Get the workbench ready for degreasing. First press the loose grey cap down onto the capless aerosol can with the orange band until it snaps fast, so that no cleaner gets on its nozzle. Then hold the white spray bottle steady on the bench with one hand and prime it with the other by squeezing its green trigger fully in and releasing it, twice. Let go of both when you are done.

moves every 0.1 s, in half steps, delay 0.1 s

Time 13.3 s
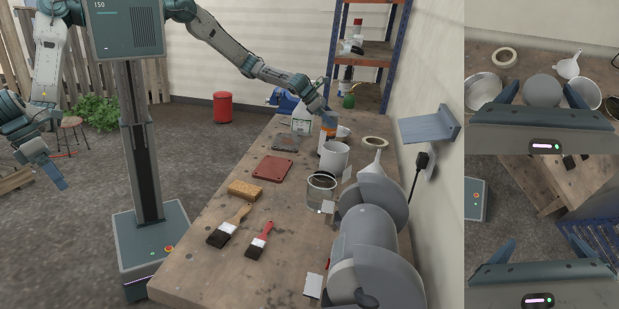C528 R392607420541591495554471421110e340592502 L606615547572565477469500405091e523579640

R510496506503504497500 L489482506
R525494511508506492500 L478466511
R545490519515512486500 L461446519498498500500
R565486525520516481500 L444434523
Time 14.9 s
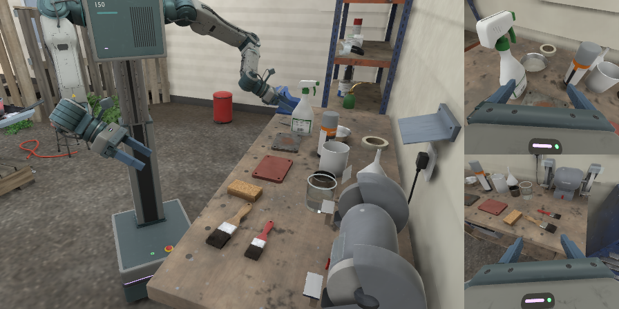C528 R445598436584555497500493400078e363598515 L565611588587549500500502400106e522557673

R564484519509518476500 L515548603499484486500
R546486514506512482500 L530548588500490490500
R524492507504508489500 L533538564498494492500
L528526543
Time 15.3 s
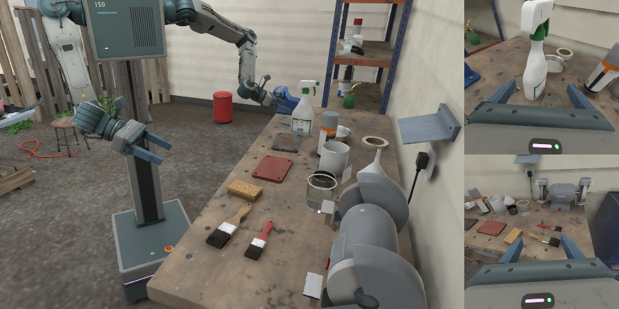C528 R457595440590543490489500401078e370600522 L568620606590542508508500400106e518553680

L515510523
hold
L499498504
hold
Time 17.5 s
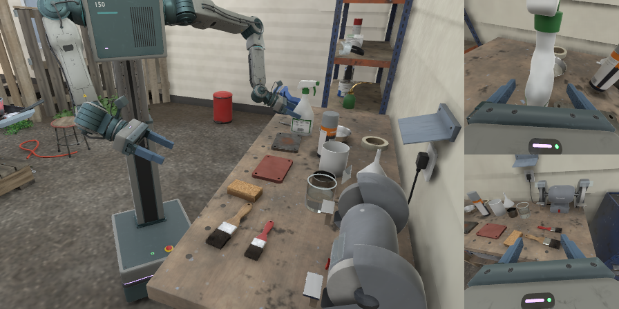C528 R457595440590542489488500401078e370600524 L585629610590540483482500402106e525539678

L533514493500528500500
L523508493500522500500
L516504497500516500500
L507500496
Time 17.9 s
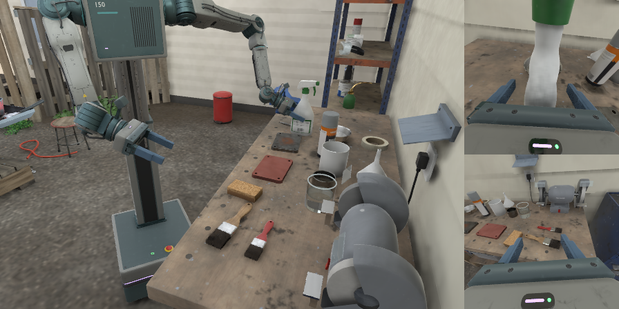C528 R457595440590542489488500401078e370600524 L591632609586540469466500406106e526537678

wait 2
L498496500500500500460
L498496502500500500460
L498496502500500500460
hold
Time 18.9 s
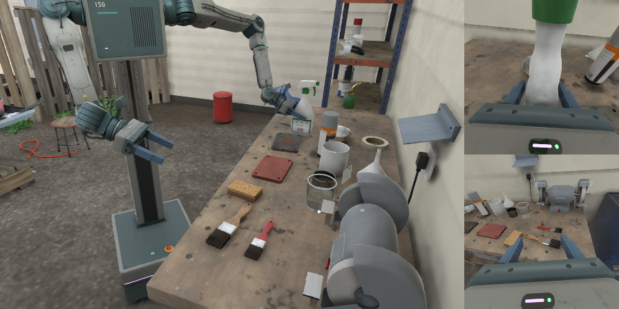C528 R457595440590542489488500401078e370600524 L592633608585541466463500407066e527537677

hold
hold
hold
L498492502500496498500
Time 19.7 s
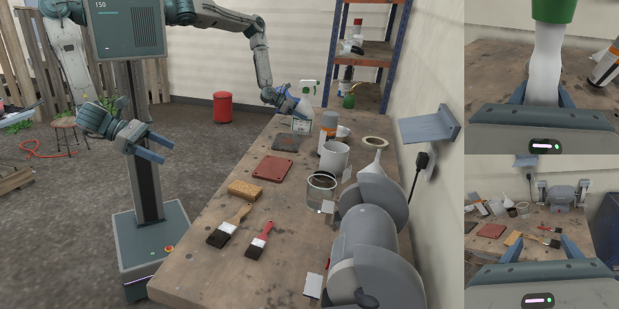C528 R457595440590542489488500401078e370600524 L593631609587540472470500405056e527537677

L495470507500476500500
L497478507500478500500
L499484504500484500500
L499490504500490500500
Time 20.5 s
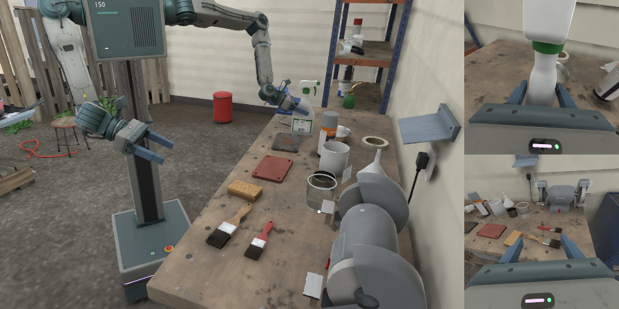C528 R457595440590542489488500401078e370600524 L592627610590541487486500401059e531534673

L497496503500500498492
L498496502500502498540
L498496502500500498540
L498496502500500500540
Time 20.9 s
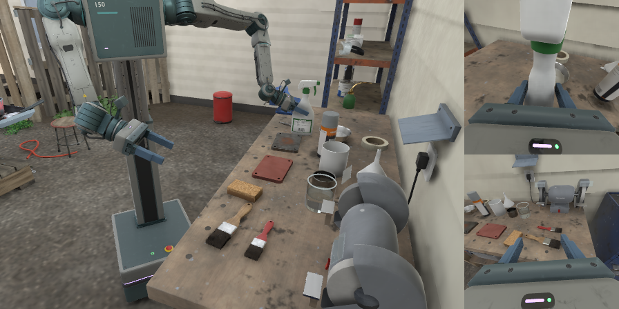C528 R457595440590542489488500401078e370600524 L592626610591540487486501401056e530534673

L498496502498500500540
L498494500498500500528
hold
L496496501500500500500
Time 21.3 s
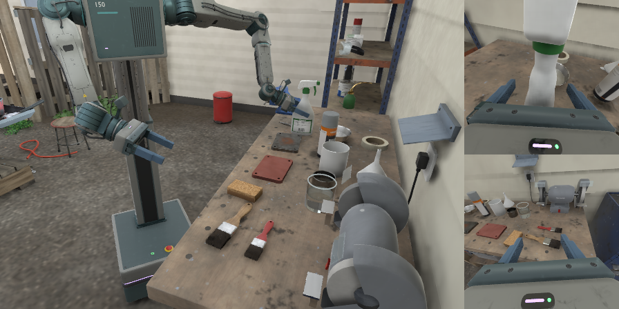C528 R457595440590542489488500401078e370600524 L592626610590541487486500401107e531534673

L496500501500504500500
L498504500500508500500
L500510500500514498500
L502516498500520498500
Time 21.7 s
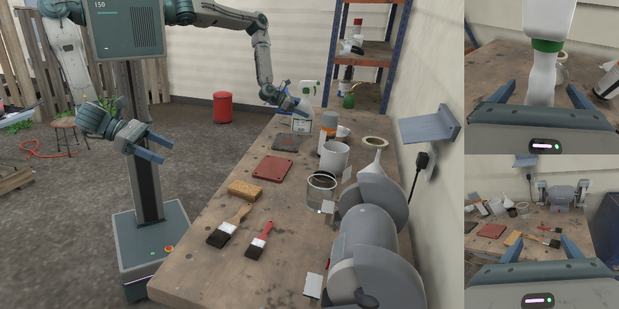C528 R457595440590542489488500401078e370600524 L592627610590541485483500401107e531534673

L502520498500522498500
L500520498500522500500
L500516498500518500500
L498510498500514500500
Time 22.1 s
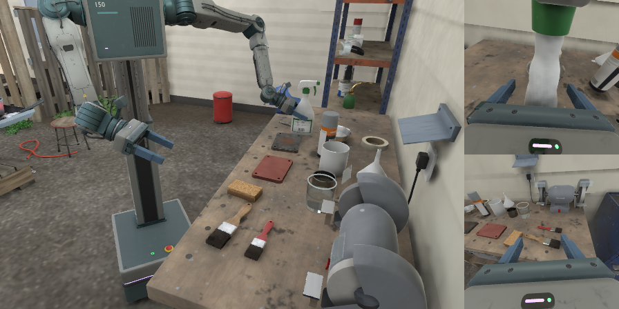C528 R457595440590542489488500401078e370600524 L593631609588540473471500404107e527537677

L498504498
hold
hold
L498496502500500500460
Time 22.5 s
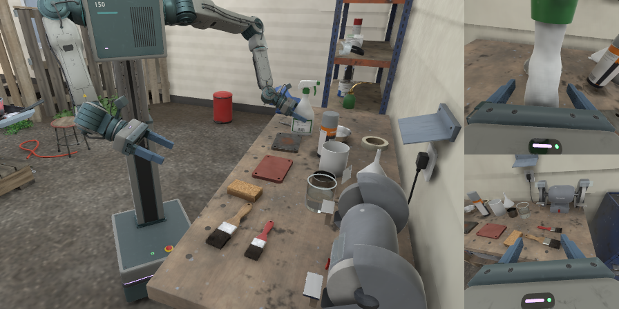C528 R457595440590542489488500401078e370600524 L593633609586540469466500406107e526539678

L498496502500500500460
L497496503500500500460
L496496501
L496496501500500500460
L498496500500500500468
hold
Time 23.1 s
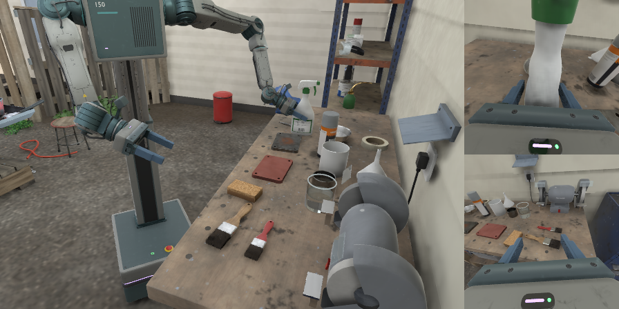C528 R457595440590542489488500401078e370600524 L593633609586540469466500406067e526539678

hold
hold
hold
L496494501
L497492503500496500500
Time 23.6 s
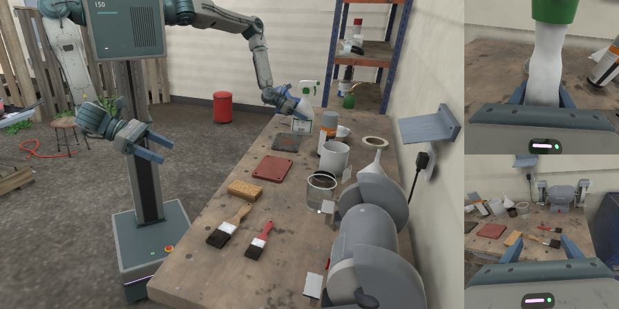C528 R457595440590542489488500401078e370600524 L593633609586540469466500406056e526539678

L498486502500490500500
L499478504500484500500
L497470505500478498500
L495466507500474498500
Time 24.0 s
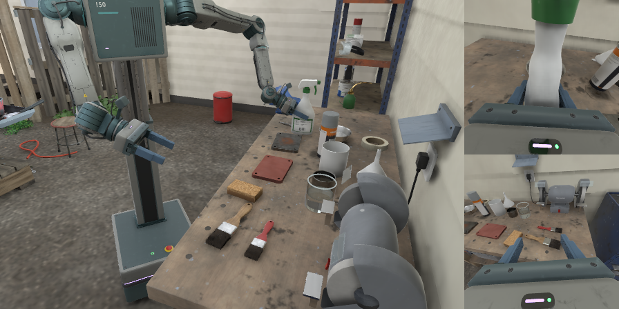C528 R457595440590542489488500401078e370600524 L594632609588541475472500404056e527538677

L493464508500474498500
L495468505500480500500
L497476503500486500500
L497484503
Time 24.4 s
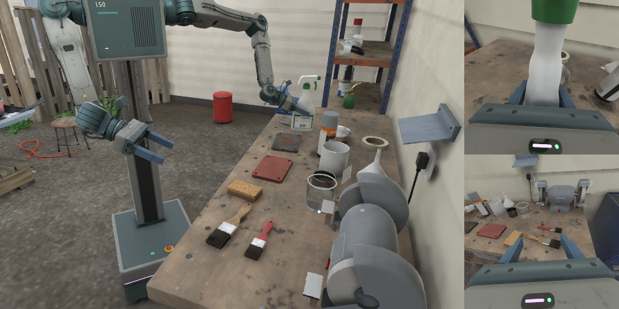C528 R457595440590542489488500401078e370600524 L593627610591541488486500401056e530535674

L497488503500496498500
hold
L494492501
hold
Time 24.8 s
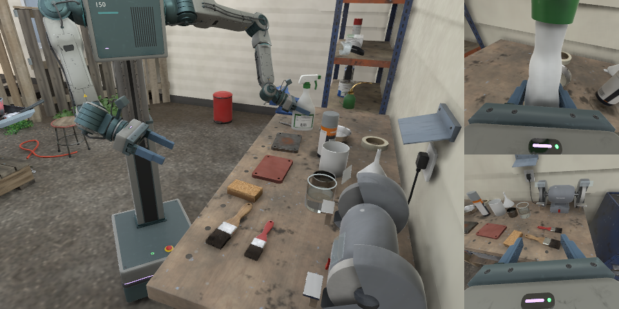C528 R457595440590542489488500401078e370600524 L594626610591540490489500401056e530535673

hold
hold
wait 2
L495490503
hold
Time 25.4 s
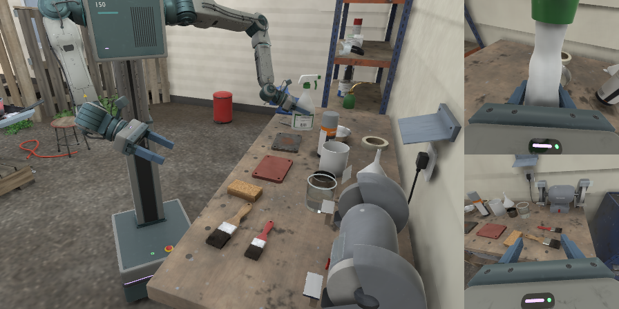C528 R457595440590542489488500401078e370600524 L594626610591540490489500401056e530535673

L494490501
hold
hold
L485488487500504498500
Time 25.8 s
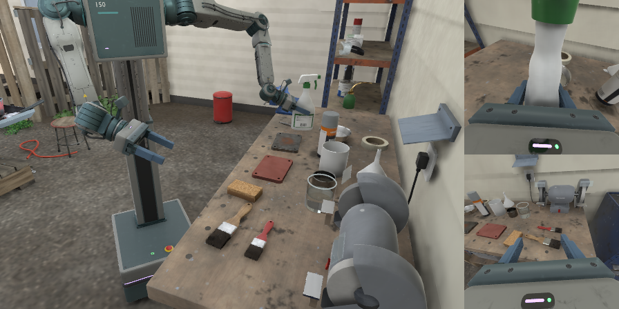C528 R457595440590542489488500401078e370600524 L594626610591540490489500401056e531534673

L471484472500508498500
L452478449500514500500
L435472430500520500500
L419470411500524500500
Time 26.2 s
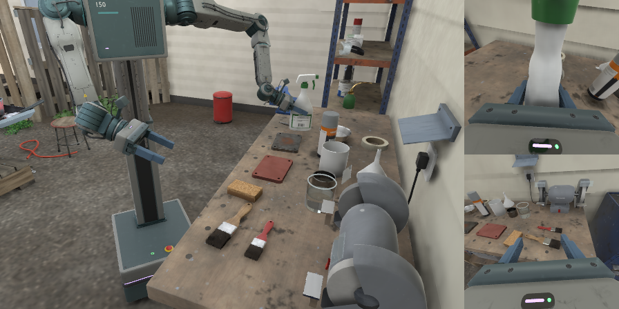C528 R457595440590542489488500401078e370600524 L589625605590540485484500401056e530535674

L411468401498528500500
L407468394498530498500
L406470392498532498500
L405472392500532498500
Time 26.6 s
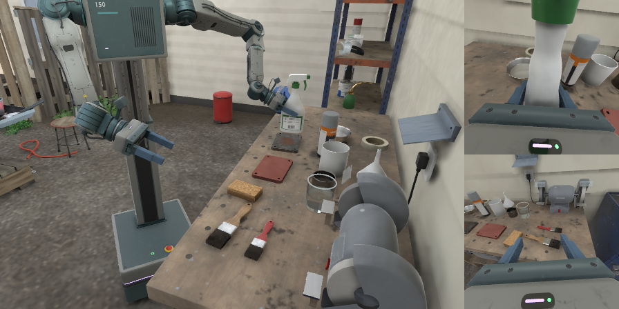C528 R457595440590542489488500401078e370600524 L574620587587540470468500405056e526543676

L404474390500532500500
L404474388500532500500
L404476388498532500500
L403478386498534498500
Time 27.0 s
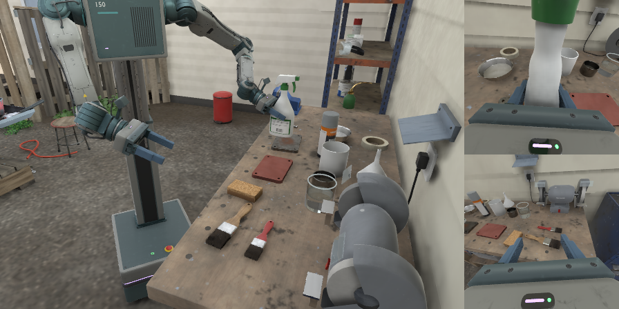C528 R457595440590542489488500401078e370600524 L559617568580541455451501413056e513563679

L404480388498534498500
L404482388498534500500
L403484386498534500500
L403486386498534500500
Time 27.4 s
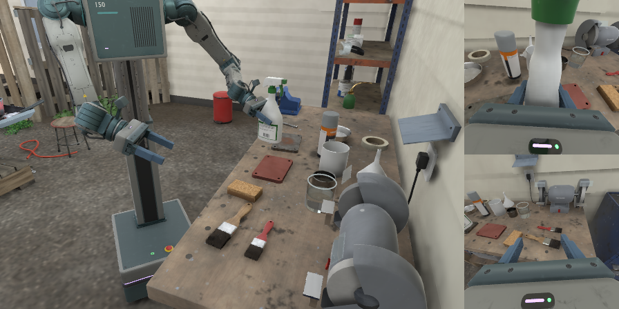C528 R457595440590542489488500401078e370600524 L543615549569541441435501424056e497584673

L405488386498534500500
L405488386498534500500
L405490384498534500500
L405492384498534500500
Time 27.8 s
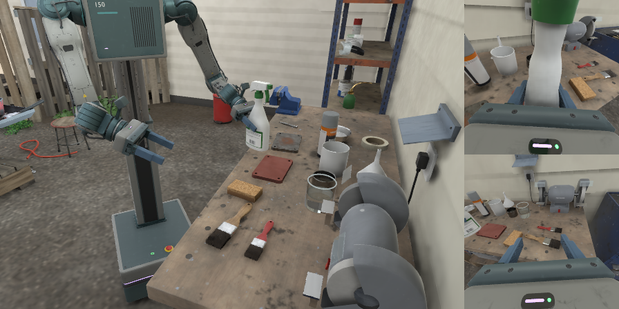C528 R457595440590542489488500401078e371600524 L527615529557541428421501438056e479602658

L407492383498534500500
L411494383498536500500
L413496382498536500500
L414498382498536500500
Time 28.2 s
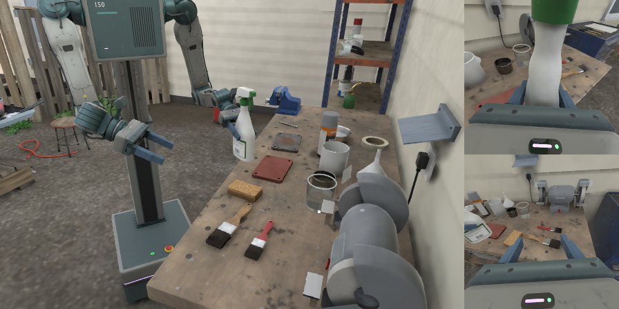C528 R457595440590542489488500401078e371600524 L511615505539541417409501458056e460615634

L418498381496536501500
L422502378496536501500
L424504378498536500500
L428508377498538500500
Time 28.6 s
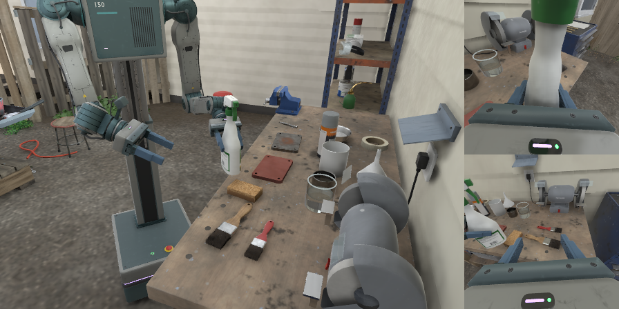C528 R457595440590542489488500401078e371600524 L498617484521540411402501478056e451617614

L432508376498538500500
L440512376498538500500
L444514375498538500500
L446516375500538502500
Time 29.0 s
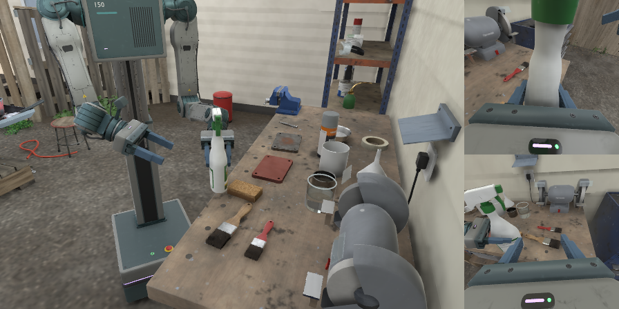C528 R457595440590542489488500401078e371600524 L488620465503540409400501498056e450615599

L446516377500536502500
L450518386500530500500
L456522403498522500500
L471528433498506500500
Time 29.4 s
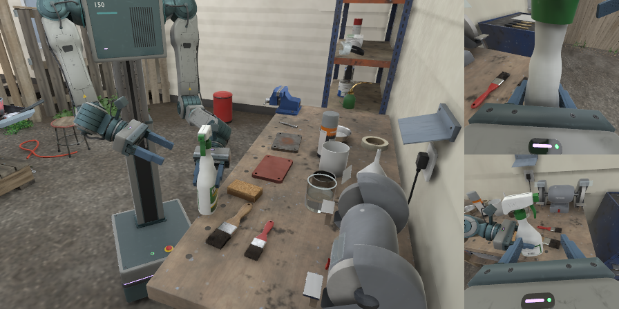C528 R457595439590542489488500401078e371600524 L480625443484541410402501518056e454609579

L484532463498492502500
L495528487500484502500
L500518498500484500500
L498506502
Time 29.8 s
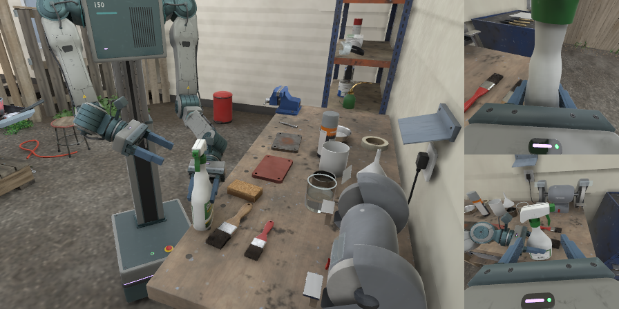C528 R457595440590542489488500401078e371600524 L477632436487541410401500515056e453606571

hold
L498496502
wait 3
L498498502
L498500502
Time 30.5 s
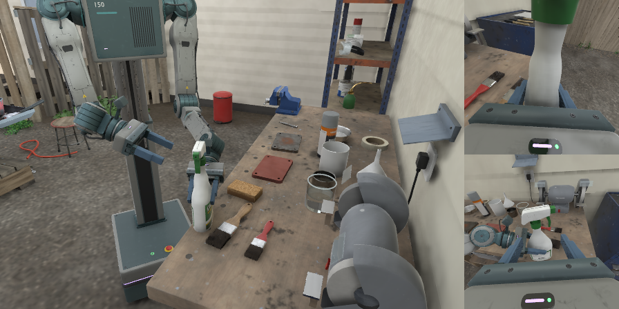C528 R457595440590542489488500401078e371600524 L477633436489541409401501512056e452606571

L498502502
L498504502
L498494502
hold
hold
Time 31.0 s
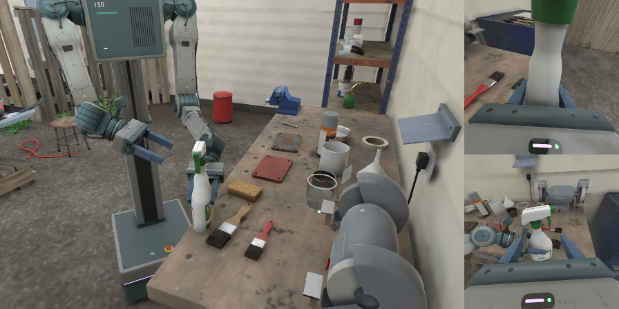C528 R457595440590542489488500401078e371600524 L477633436489541409401501512056e452606571

hold
hold
hold
R511502502500498500500
R527510500500496500500 L500494502
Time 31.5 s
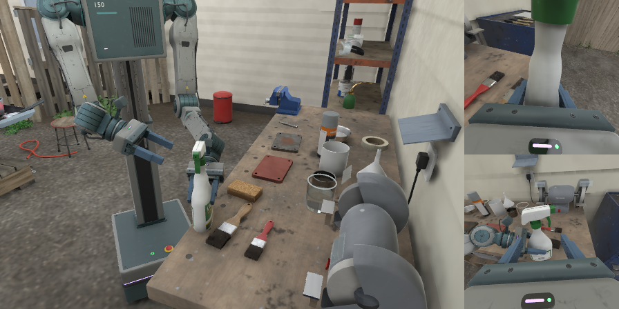C528 R457595440590542489488500401078e371600524 L477633436489541409401501512056e452606571

R551518497500494500500
R569526495500492500500
R576532493498492500500
R577532495498494500500
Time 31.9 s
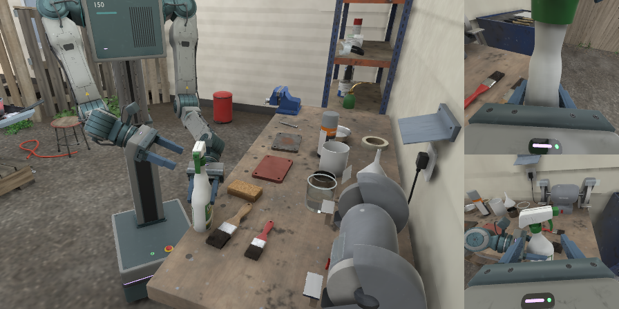C528 R466599439590542493492500400078e375597522 L477633436489541409401500512056e452606571

R569530497
R560524501500498500500
R546518504
R534512507
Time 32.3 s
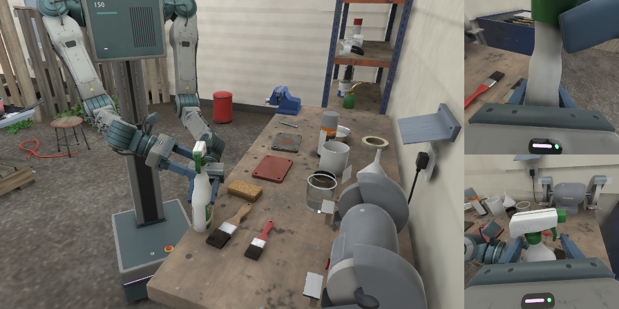C528 R478605438591542495494500400078e383592519 L478633436489541409401500512056e452606571

R520504508
R508500507
hold
R497496503500500500462
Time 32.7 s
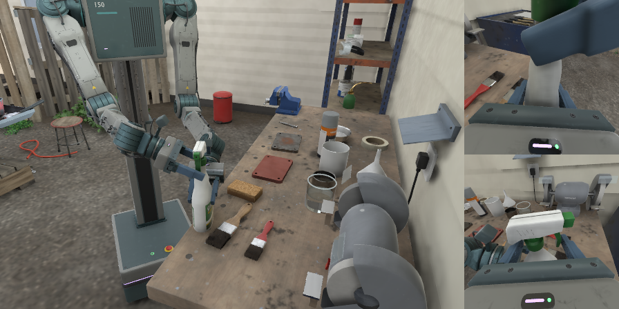C528 R482606438591542495495500400078e385590519 L478633436489541409401500512056e452606571

hold
hold
hold
hold
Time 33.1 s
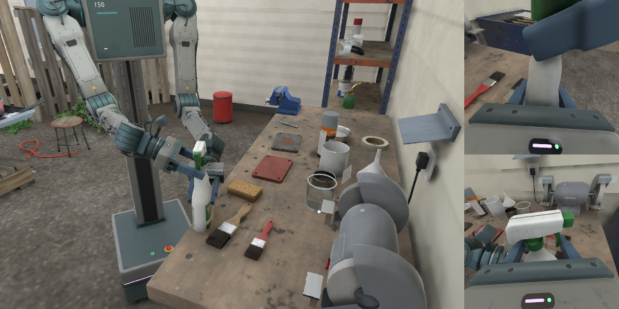C528 R482606438591542495495500400061e385590519 L478633436489541409401501512056e452606571

hold
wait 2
L499494506498500500500
hold
hold
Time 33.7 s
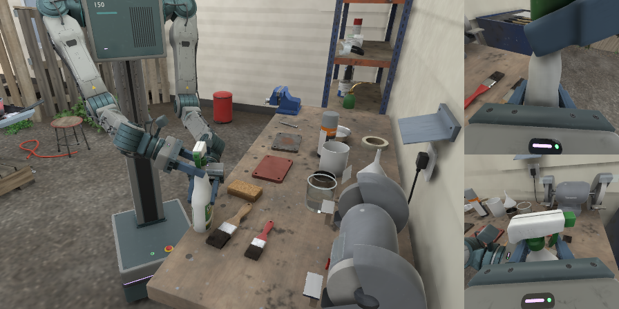C528 R482606439591542496495502400052e385590519 L478633435489541409401500512056e452606571

hold
R498496502500500500500
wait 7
R498496502500500500526
hold
hold
L497496505
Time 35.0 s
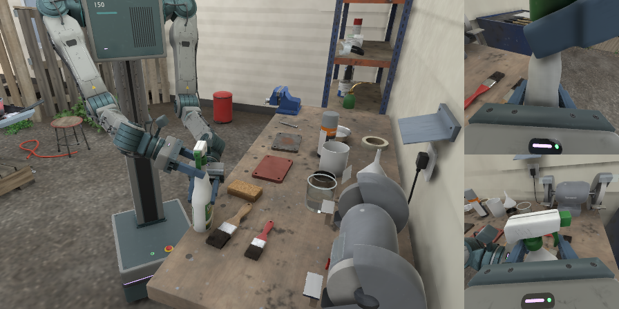C528 R482606438591542496495502400071e385590518 L478632436489540409401501512056e452606571

hold
hold
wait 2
R497496503500500500462
hold
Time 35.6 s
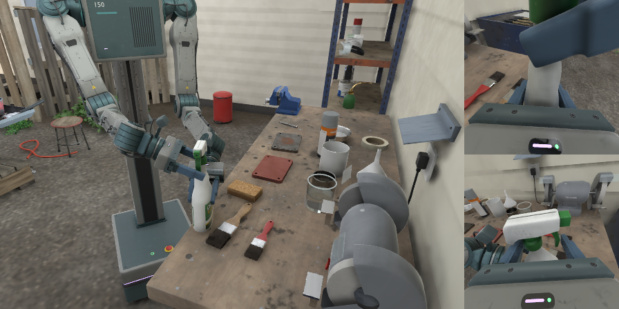C528 R482606439591542496495502400078e385590519 L478632436489541409401501512056e452606571

hold
R498496502
hold
hold
hold
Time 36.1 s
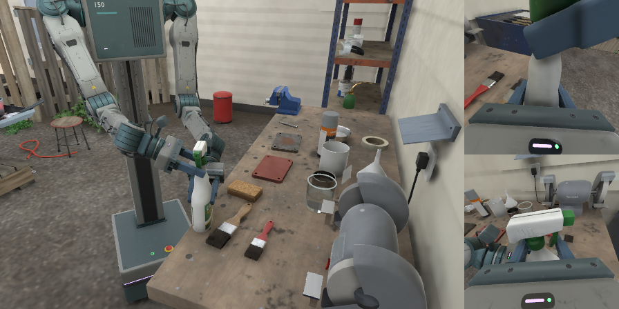C528 R482607439591542497495503400051e385590519 L477633435488541409401500513056e452606571

hold
R498496502500500500500
hold
hold
hold
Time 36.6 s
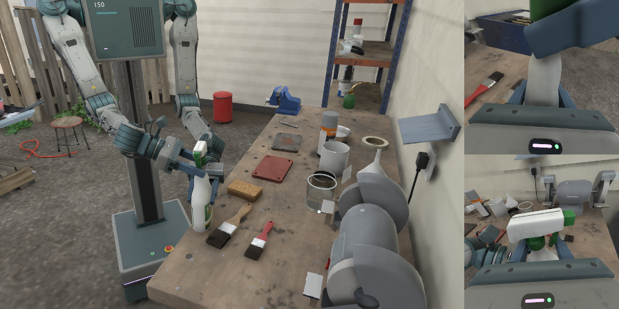C528 R482607439591542498496504400051e385590518 L477633435489541409401500512055e452606571

hold
R498496502500500500500
hold
hold
hold
R498496502498500500527
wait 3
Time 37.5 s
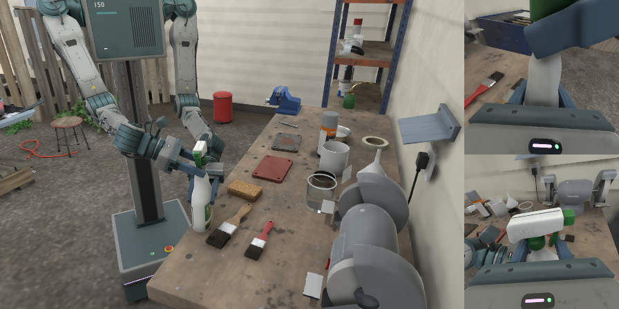C528 R482607440591542499496505400050e385590518 L477633435489541409401500512055e452606571

hold
hold
hold
hold
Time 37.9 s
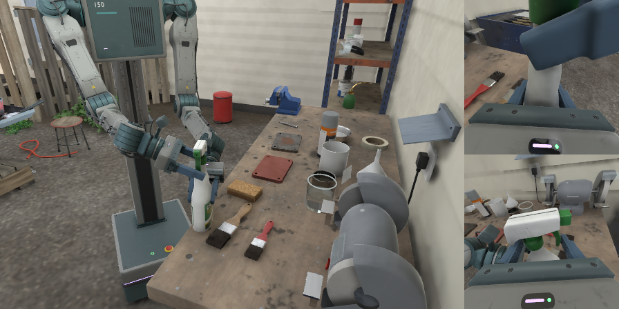C528 R482606439591542498496504400077e385589518 L477632436489541409401500512055e452606571

R494494501498502498500
R479488498492504500500
R460480496
R434466498494502501500 L498496502498500500490
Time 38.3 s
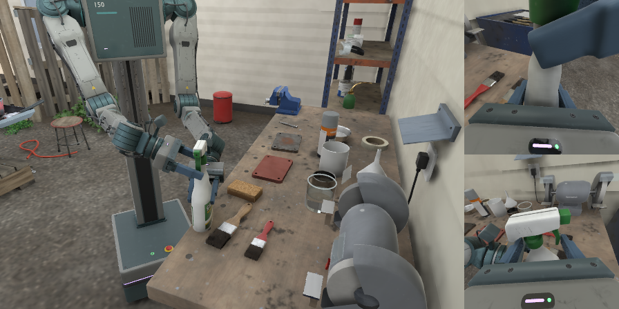C528 R480606439591542496495502400077e385590519 L477632436489541409401500512055e452606571

R413456503
R395448507
R385444509 L498492502
R387444509 L501478504
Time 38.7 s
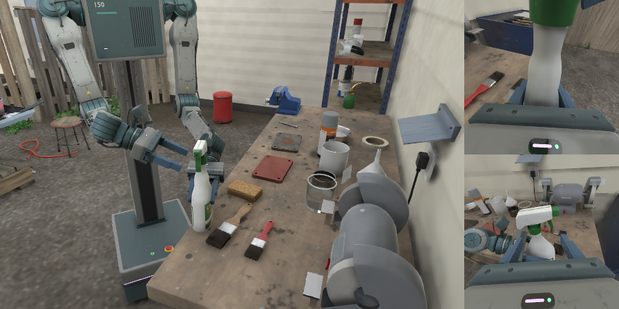C528 R465599439590543494494500400077e377596521 L477632436489541409401500512055e452606571

R397450508 L511464512500496500500
R418458508 L534450533498490500500
R441468511 L558452557498484498500
R467480509 L581464580498478498500
